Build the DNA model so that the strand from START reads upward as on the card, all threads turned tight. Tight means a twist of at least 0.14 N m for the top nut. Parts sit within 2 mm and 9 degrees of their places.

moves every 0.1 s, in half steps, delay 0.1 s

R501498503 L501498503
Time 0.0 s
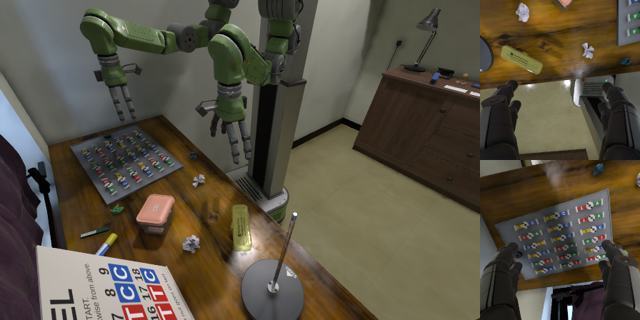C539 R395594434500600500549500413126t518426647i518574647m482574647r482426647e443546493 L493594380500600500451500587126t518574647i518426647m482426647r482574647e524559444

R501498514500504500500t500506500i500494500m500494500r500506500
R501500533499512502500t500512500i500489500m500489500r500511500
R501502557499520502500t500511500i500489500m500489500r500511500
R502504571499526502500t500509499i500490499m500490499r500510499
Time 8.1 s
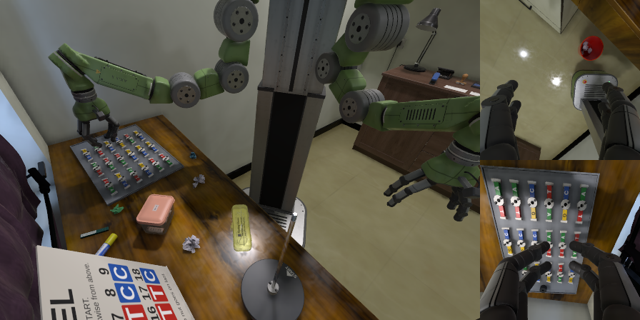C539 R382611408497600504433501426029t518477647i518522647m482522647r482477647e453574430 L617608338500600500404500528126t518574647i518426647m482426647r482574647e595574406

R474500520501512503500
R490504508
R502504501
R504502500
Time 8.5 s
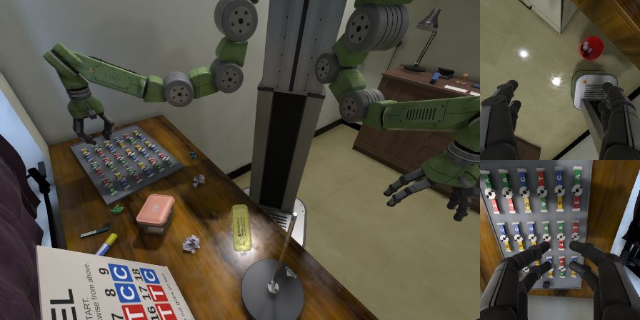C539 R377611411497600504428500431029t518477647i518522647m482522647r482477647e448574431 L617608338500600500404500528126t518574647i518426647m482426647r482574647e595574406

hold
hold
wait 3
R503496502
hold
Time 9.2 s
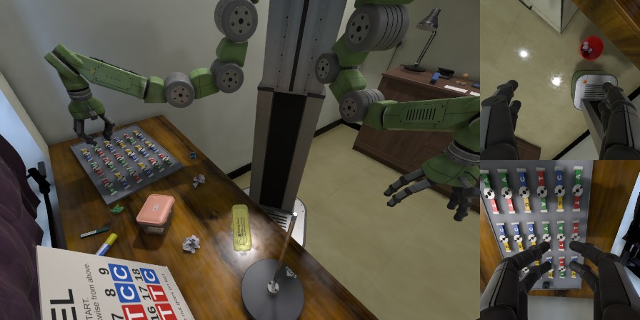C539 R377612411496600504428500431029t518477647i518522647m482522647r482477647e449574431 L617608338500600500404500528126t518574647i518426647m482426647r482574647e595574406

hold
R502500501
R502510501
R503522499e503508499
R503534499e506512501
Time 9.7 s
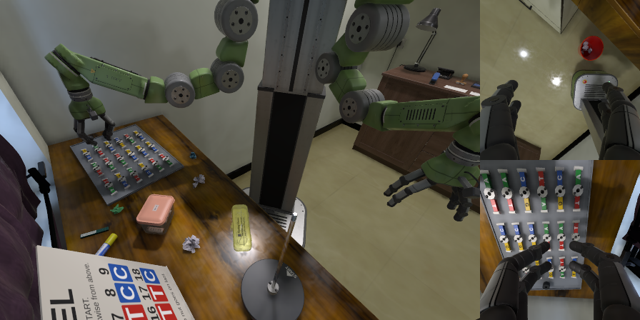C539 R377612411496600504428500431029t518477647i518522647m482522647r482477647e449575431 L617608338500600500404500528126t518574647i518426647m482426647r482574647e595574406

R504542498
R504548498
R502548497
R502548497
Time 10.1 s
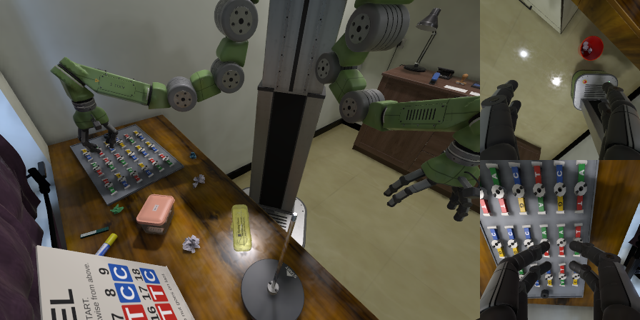C539 R377621410497600504428500431029t518477647i518522647m482522647r482477647e450579431 L617608338500600500404500528126t518574647i518426647m482426647r482574647e595574406

R504544498
R504538498
R503530499
R503520499
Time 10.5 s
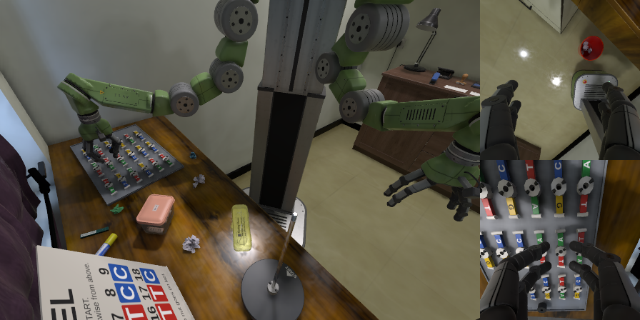C539 R378631410497600504428500431029t518477647i518522647m482522647r482477647e451584431 L617608338500600500404500528126t518574647i518426647m482426647r482574647e595574406

R503512502
R502506501
hold
R502498501
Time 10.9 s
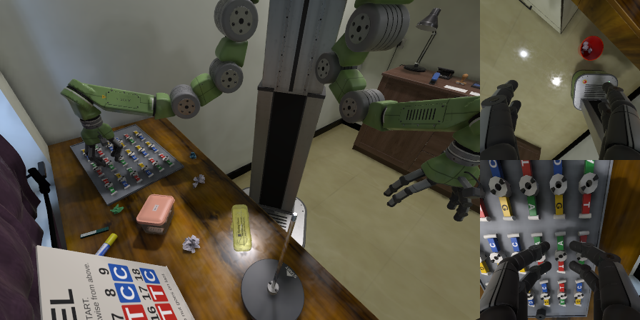C539 R378634410497600504428500431029t518477647i518522647m482522647r482477647e452585431 L617608338500600500404500528126t518574647i518426647m482426647r482574647e595574406

hold
hold
R500506500
R500514500
R500524500
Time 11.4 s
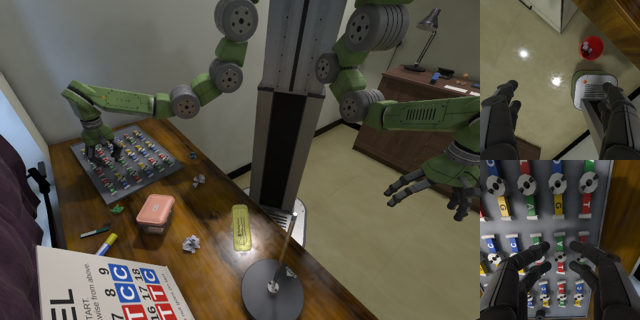C539 R377636409496600504428500431029t518477647i518522647m482522647r482477647e452585431 L617608338500600500404500528126t518574647i518426647m482426647r482574647e595574406

R502528501
R502524501
R502516501
R502508501
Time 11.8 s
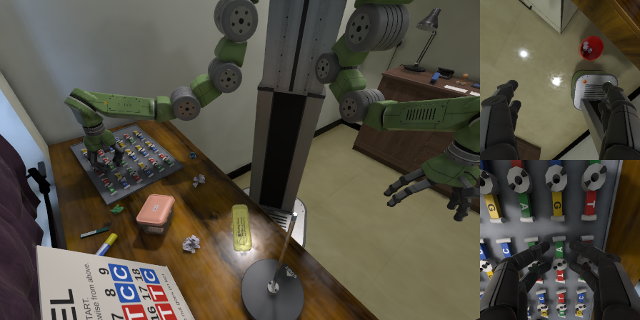C539 R377641409496600504428500431029t518477647i518522647m482522647r482477647e452587431 L617608338500600500404500528126t518574647i518426647m482426647r482574647e595574406

hold
hold
Rt500504500i500497500m500497500r500503500
R502500501t500506500i500495500m500495500r500505500
Rt500506500r500505500
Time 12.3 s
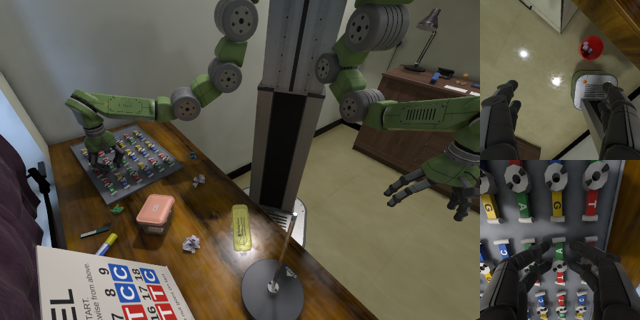C539 R377642409496600504428500431028t518478647i518522647m482522647r482478647e452587431 L617608338500600500404500528126t518574647i518426647m482426647r482574647e595574406

R502500501500498500500t500506500i500495500m500495500r500505500
Rt500506500i500495500m500500499r500500499
Rt500506500i500495500
Rt500506500i500495500
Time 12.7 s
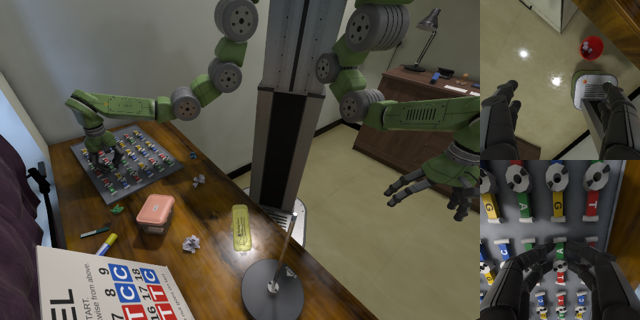C539 R377642409497600504428500430014t518486647i518516647m482519647r482481647e452587431 L617608338500600500404500528126t518574647i518426647m482426647r482574647e595574406

Rt500506499i500495500
Rt500505497i500493497m500493498r500507498
Rt500514492i500479489m500479492r500520492
R501496503t500522487i500467480m500468484r500532484
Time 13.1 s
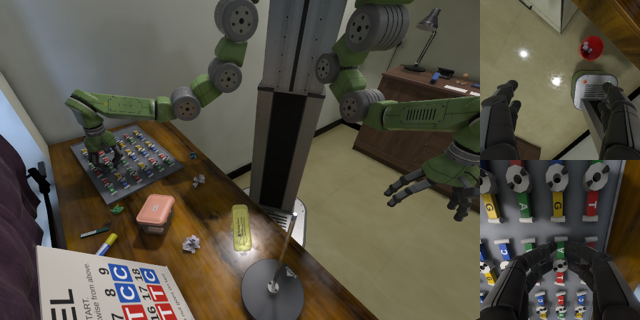C539 R377642409497600504428500430008t518489647i518514647m482519646r482481646e452587431 L617608338500600500404500528126t518574647i518426647m482426647r482574647e595574406

R501488503t500525486i500465479m500466482r500534482
R502474501t500522488i500469482m500470484r500530485
R504464498500498500500t500517492i500475488m500476490r500523491
R514454485500496500500
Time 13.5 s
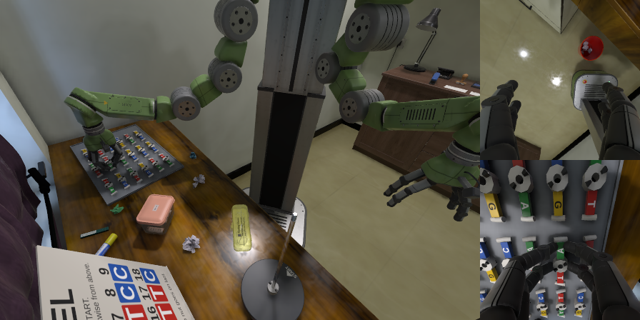C539 R377640409496600504428500430005t518491646i518512646m482518645r482483645e452587431 L617608338500600500404500528126t518574647i518426647m482426647r482574647e595574406

R526448469502494501500r500523490
R539444454502490501500t500518491i500474486m500474488r500525488
R552440440502486501500t500520489i500470483m500471486r500529486
R561436429502484501500t500523487i500467480m500468483r500532483
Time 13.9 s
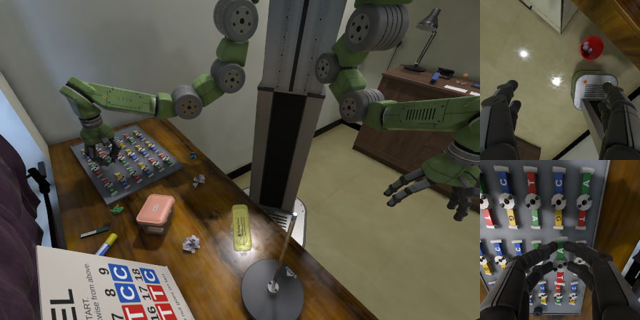C539 R382629403495600504432500427006t518490646i518512646m482518646r482483646e455584429 L617608338500600500404500528126t518574647i518426647m482426647r482574647e595574406

R569432420502482501500t500524486i500466479m500466482r500533482
R575432414503478502500
R577434411503476502500t500523487
R578436409502474501500
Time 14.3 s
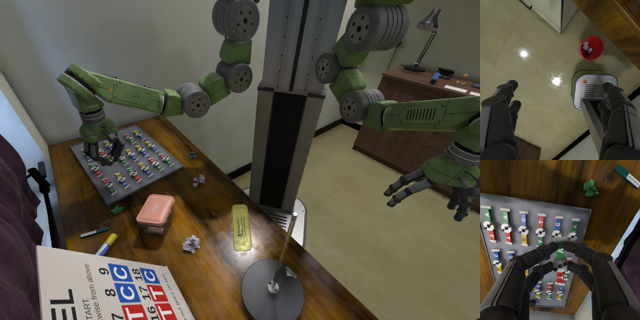C539 R396616387492600505442500418005t518491646i518512646m482517645r482483645e462580423 L617608338500600500404500528126t518574647i518426647m482426647r482574647e595574406

R581434408501474503500
R583436408501472503500
R583438408502470501500
R582440409502468501500
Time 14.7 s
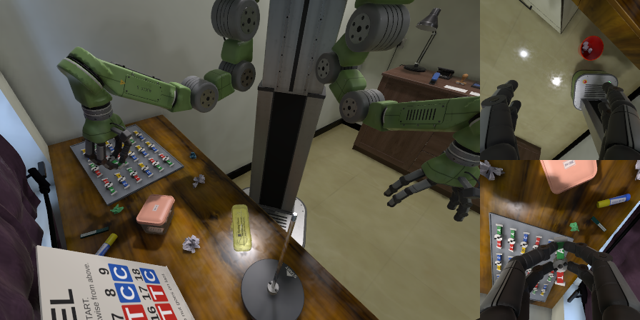C539 R413602367488599505459499409005t518491646i518512646m482517645r482483645e468571416 L617608338500600500404500528126t518574647i518426647m482426647r482574647e595574406

R584440410500468500500t500518491i500474486m500474488r500525488
R586442411498468499500t500517491
R586444414498468499500t500520490i500471484m500471486r500528486
R588444415498468499500t500522488i500468481m500468483r500532483
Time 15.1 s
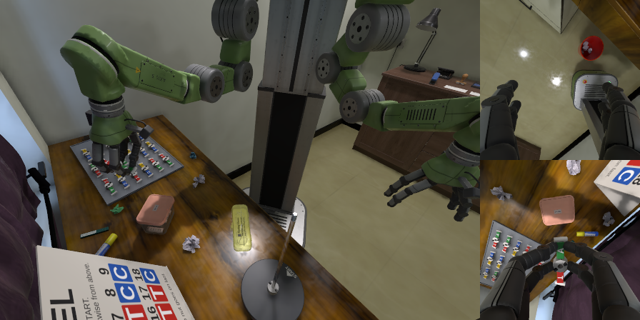C539 R431590348487599503481500402006t518490646i518512646m482517646r482483646e474559408 L617608338500600500404500528126t518574647i518426647m482426647r482574647e595574406

R590444416498468499500t500523487i500466480m500466482r500533482
R593444418499468497500t500521489i500469483m500469485r500530485
R595446419499468497500t500523487i500466480m500466482r500533482
R597448423498468496500
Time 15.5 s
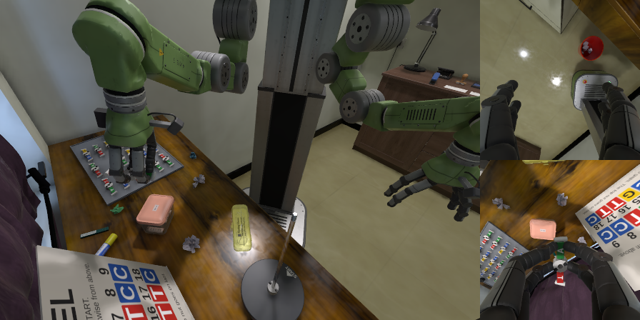C539 R450578330487599500505501400005t518491646i518512646m482517645r482483646e480547397 L617608338500600500404500528126t518574647i518426647m482426647r482574647e595574406

R601450428498468496500
R603452433498468496500
R604454439498470499500
R604460448498472499500
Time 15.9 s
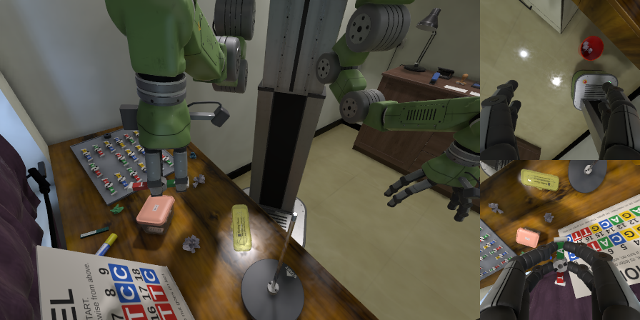C539 R472568314489599498528501404005t518491646i518512646m482517645r482483645e488537385 L617608338500600500404500528126t518574647i518426647m482426647r482574647e594574406

R603466457498472499500e545456468 Le501502498
R597478467498474496500
R591490477498478496500
R582504488500480496500
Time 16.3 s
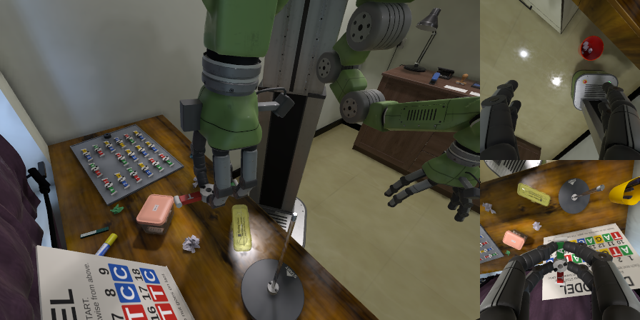C539 R494561304491599496547501412005t518491646i518512646m482517645r482483645e498527378 L618608338500600500404500528126t518574647i518426647m482426647r482574647e594574406

R571508494500482496500
R557512499501486494500t500521489i500470483m500470484r500530484
R542512504501490494500t500516492i500476488m500476489r500524489
R523508504
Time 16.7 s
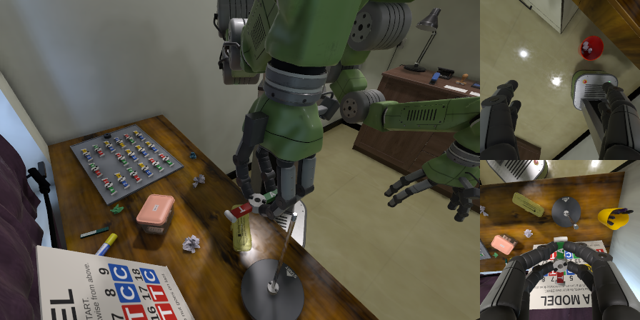C539 R510563302494600496558501419005t518490646i518512646m482517645r482483645e505528376 L618609338500600500404500528126t518574647i518426647m482426647r482574647e595574406

R507508504
R498504503
hold
hold
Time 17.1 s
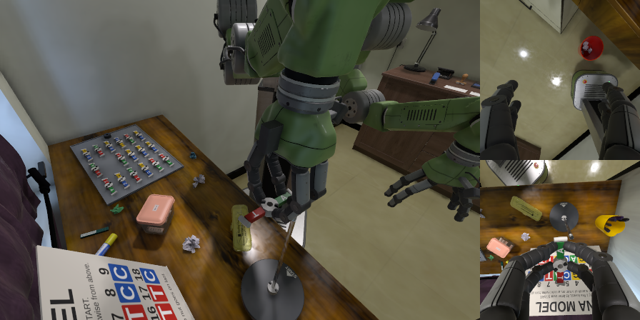C539 R513564302495600496560500420006t518490646i518512646m482517646r482483646e506530376 L617609338500600500404500528126t518574647i518426647m482426647r482574647e594574406

hold
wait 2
R496500507
hold
R495498504
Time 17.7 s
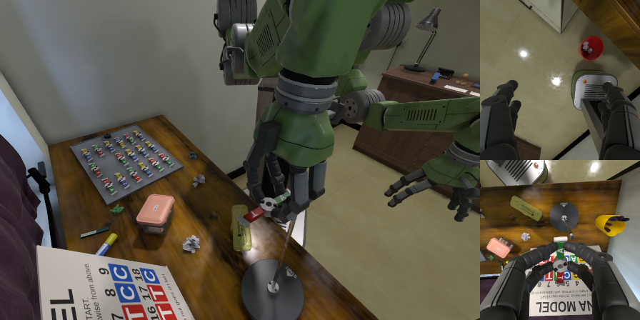C539 R513565302495600496560500420006t518490646i518512646m482517646r482483646e505530376 L617609338500600500404500528126t518574647i518426647m482426647r482574647e595574406

hold
hold
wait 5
R507500504500498500500
R517500506
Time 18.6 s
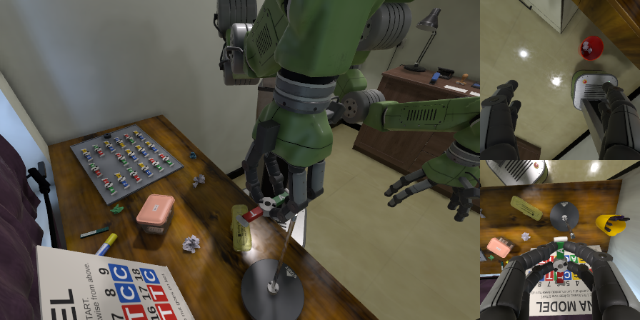C539 R513564302496600496560500420006t518490646i518512646m482517646r482483646e505530376 L617608338500600500404500528126t518574647i518426647m482426647r482574647e595574406

R531502507500498500500
R540504508500496500500
R540504508
R533502508500498500500
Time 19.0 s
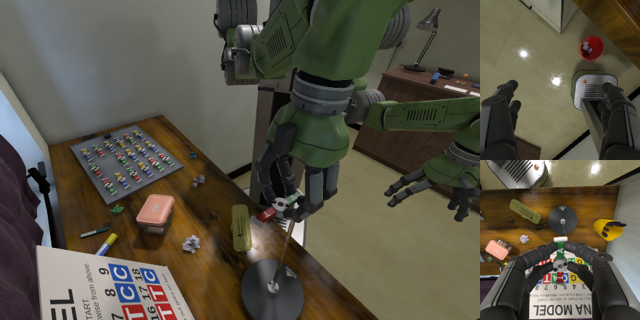C539 R519565303495600497561500421006t518490646i518512646m482517646r482483646e508530376 L617609338500600500404500528126t518574647i518426647m482426647r482574647e595574406

R520500505t500515493r500525488
R511500504
hold
hold
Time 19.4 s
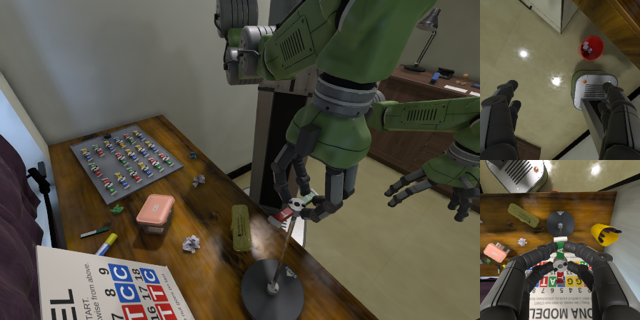C539 R524566303495600497562500422006t518490646i518512646m482517646r482483646e511531376 L618609338500600500404500528126t518574647i518426647m482426647r482574647e595574406

hold
hold
R496502502
R496506502
R498510503
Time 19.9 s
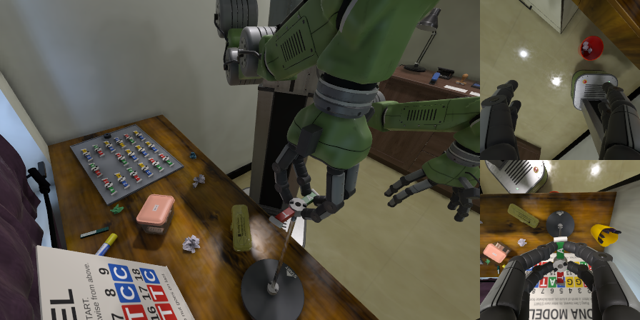C539 R524566303495600497562500422006t518490646i518512646m482517646r482483646e511531376 L617609338500600500404500528126t518574647i518426647m482426647r482574647e595574406

R500514504
R500516504
R498510503
hold
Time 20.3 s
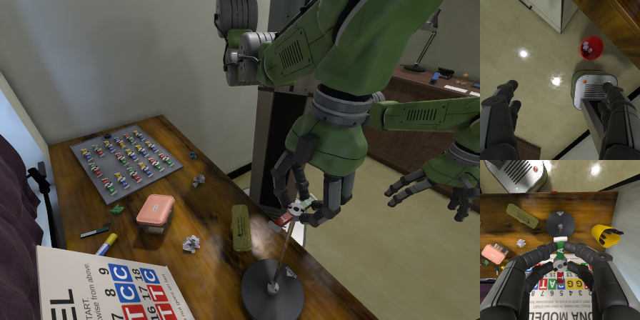C539 R524569303495600497562500422006t518490646i518512646m482517646r482483646e511534376 L617609338500600500404500528126t518574647i518426647m482426647r482574647e595574406

hold
hold
Rt500487500i500507500m500482493r500519492
Rt500482503i500512503
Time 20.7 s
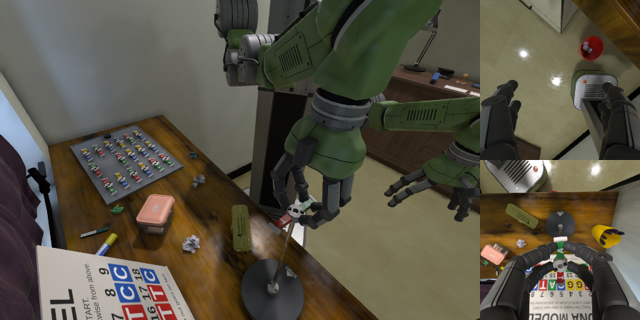C539 R524570303495600497562500422006t518490646i518512646m482518646r482483646e511534376 L618609338500600500404500528126t518574647i518426647m482426647r482574647e595574406

Rt500477504i500514503
Rt500477502i500515503m500481492
Rt500478500i500515502
Rt500481498i500515501m500485494r500516493
